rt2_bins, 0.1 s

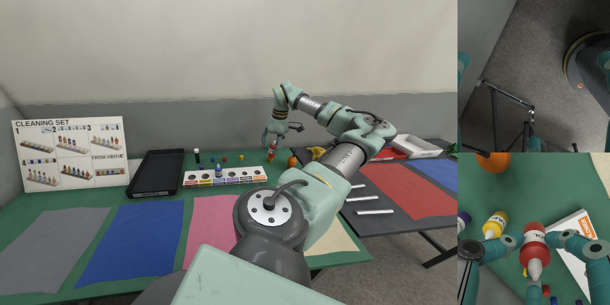R 74 -694 131, 0 0 -100, 56 83 0, 27, tips 0 -20 146, 19 11 146, -19 11 146. L 524 330 238, 0 0 -100, 0 -100 0, 142, tips 0 82 147, 71 -41 147, -71 -41 147. Base. Head -69 36. Camera 54 -83 518, 29 -76 -58, -93 -36 0

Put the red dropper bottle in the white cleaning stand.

0 141 137 132 128 128 128 233 128 128 128 128 128 128 128 128 128 128 128 128 128 128 128 0 128 128 128 128 128 128 128 128 128 128 128 128 128 128
